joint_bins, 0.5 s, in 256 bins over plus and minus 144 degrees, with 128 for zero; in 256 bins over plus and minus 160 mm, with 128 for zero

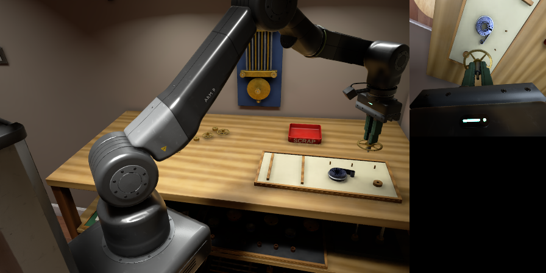R joints 28 58 49 0 72 14, 622 -371 150, 0 1 -100, 66 75 1, 11. Torso joints 533. Base. Camera -240 -450 592, 70 54 -47, 58 -81 -8

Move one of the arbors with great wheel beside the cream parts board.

131 131 126 128 126 126 1 128 128 128 128
